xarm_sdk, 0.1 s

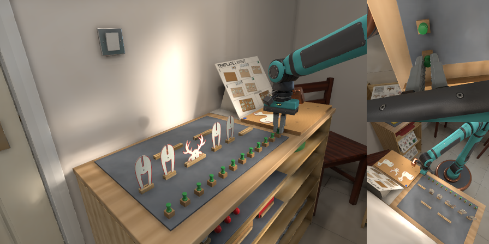R 546 -91 37, -1 0 -100, 94 35 -1, 11. Base. Camera 47 574 377, 83 -43 -35, -48 -88 -6
arm.set_servo_cartesian([546.3, -91.2, 36.8, -179.6, -0.1, 110.6])
arm.set_gripper_position(83)
base.move(0.0, 0.0, 0.0)

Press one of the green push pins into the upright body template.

arm.set_servo_cartesian([549.2, -92.7, 67.9, -179.7, -0.2, 110.6])
arm.set_gripper_position(0)
base.move(0.2, -0.1, 0.0)
